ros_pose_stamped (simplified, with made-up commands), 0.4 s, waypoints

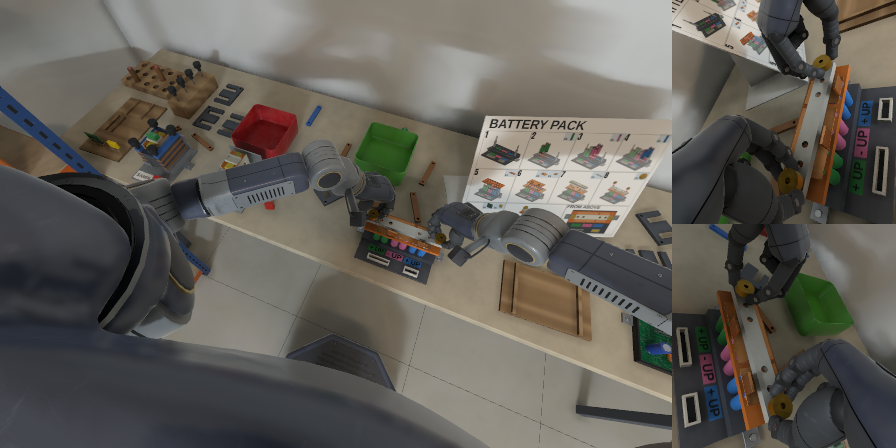R 448 -92 948, -1 0 -100, 70 72 -1, 16, tips 12 30 124, 24 59 125, 6 63 125, -10 40 63, -21 40 57. L 454 70 948, 0 0 -100, -65 76 0, 16, tips 17 -29 124, 24 -62 125, 6 -59 125, -10 -40 63, -21 -39 58. Base. Head 22 62. Camera 94 24 1559, 43 17 -88, 37 -93 0
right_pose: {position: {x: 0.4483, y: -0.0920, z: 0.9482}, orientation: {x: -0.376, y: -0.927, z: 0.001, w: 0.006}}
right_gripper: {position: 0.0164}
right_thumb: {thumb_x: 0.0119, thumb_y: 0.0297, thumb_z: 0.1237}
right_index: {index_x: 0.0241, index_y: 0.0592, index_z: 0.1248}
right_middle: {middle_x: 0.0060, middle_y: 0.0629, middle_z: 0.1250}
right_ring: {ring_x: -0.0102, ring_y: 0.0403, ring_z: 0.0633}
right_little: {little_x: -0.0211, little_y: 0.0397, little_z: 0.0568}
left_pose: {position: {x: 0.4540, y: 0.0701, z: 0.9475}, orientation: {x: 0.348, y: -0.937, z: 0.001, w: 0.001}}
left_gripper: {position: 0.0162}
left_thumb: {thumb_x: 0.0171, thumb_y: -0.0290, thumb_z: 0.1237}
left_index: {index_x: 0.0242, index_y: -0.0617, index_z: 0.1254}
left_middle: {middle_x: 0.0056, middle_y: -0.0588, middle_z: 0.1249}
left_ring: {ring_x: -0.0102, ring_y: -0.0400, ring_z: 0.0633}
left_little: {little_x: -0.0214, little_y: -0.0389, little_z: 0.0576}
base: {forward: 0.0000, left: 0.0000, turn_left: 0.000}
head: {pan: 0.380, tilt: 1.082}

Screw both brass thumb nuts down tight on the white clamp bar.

right_pose: {position: {x: 0.4496, y: -0.0929, z: 0.9497}, orientation: {x: -0.561, y: -0.828, z: 0.002, w: 0.000}}
right_gripper: {position: 0.0003}
right_thumb: {thumb_x: 0.0210, thumb_y: 0.0579, thumb_z: 0.1125}
right_index: {index_x: 0.0214, index_y: 0.0471, index_z: 0.1206}
right_middle: {middle_x: 0.0052, middle_y: 0.0466, middle_z: 0.1169}
right_ring: {ring_x: -0.0102, ring_y: 0.0402, ring_z: 0.0592}
right_little: {little_x: -0.0209, little_y: 0.0399, little_z: 0.0540}
left_pose: {position: {x: 0.4530, y: 0.0697, z: 0.9478}, orientation: {x: 0.144, y: -0.990, z: 0.000, w: 0.001}}
left_gripper: {position: 0.0003}
left_thumb: {thumb_x: 0.0154, thumb_y: -0.0562, thumb_z: 0.1137}
left_index: {index_x: 0.0212, index_y: -0.0457, index_z: 0.1194}
left_middle: {middle_x: 0.0053, middle_y: -0.0455, middle_z: 0.1189}
left_ring: {ring_x: -0.0101, ring_y: -0.0399, ring_z: 0.0589}
left_little: {little_x: -0.0204, little_y: -0.0399, little_z: 0.0546}
base: {forward: 0.0001, left: 0.0000, turn_left: 0.000}
head: {pan: 0.381, tilt: 1.082}
